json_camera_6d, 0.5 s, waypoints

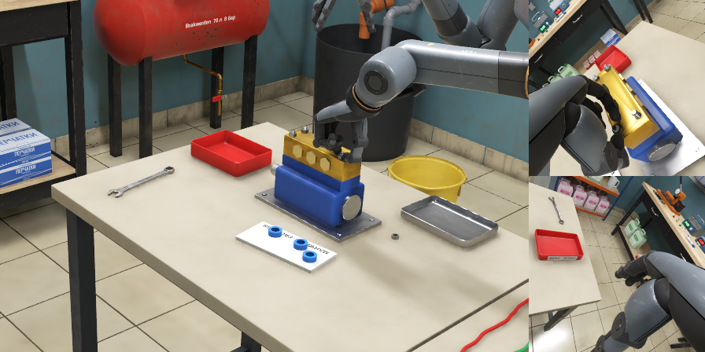R 179 -335 1960, -5 90 43, -100 -6 0, 96, tips 17 -13 122, 29 106 123, 6 107 125, -18 107 121. L 137 -31 1602, -5 91 42, 63 35 -69, 8, tips 17 -29 107, 25 -63 109, 6 -44 74, -13 -40 66. Base. Camera 787, 5 -90 -43
{"right": {"position": [0.179, -0.335, 1.960], "rotation": [-0.028, 0.426, -0.904, -0.998, -0.061, 0.002], "gripper": 0.096, "thumb": [0.017, -0.013, 0.122], "index": [0.029, 0.106, 0.123], "middle": [0.006, 0.107, 0.125], "ring": [-0.018, 0.107, 0.121]}, "left": {"position": [0.137, -0.031, 1.602], "rotation": [0.773, -0.230, 0.591, 0.632, 0.352, -0.690], "gripper": 0.008, "thumb": [0.017, -0.029, 0.107], "index": [0.025, -0.063, 0.109], "middle": [0.006, -0.044, 0.074], "ring": [-0.013, -0.040, 0.066]}, "base": [0.000, 0.000, 0.000]}

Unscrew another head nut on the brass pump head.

{"right": {"position": [0.179, -0.335, 1.960], "rotation": [-0.028, 0.426, -0.904, -0.998, -0.061, 0.003], "gripper": 0.096, "thumb": [0.017, -0.013, 0.122], "index": [0.029, 0.106, 0.124], "middle": [0.006, 0.107, 0.125], "ring": [-0.018, 0.107, 0.121]}, "left": {"position": [0.137, -0.035, 1.604], "rotation": [0.992, 0.095, -0.081, -0.114, 0.420, -0.900], "gripper": 0.000, "thumb": [0.018, -0.037, 0.105], "index": [0.025, -0.052, 0.105], "middle": [0.006, -0.044, 0.073], "ring": [-0.013, -0.040, 0.066]}, "base": [0.000, 0.000, 0.000]}
